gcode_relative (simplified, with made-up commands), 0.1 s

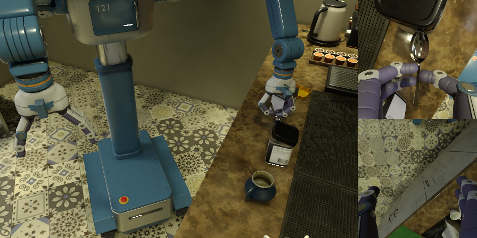R 660 -225 1104, 0 0 -100, 0 100 0, 126, tips 0 -75 146, 12 74 147, -12 74 147. L 536 446 901, 13 -6 -99, -38 -92 0, 2, tips 0 11 129, 12 -7 131, -12 -9 131. Camera 1187 -137 1547, -73 26 -63, 34 94 0

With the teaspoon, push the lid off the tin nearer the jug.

T2 G91 G1 X-0.2 Y-0.1 Z1.6 A0.0 B0.0 C0.0 S0.0
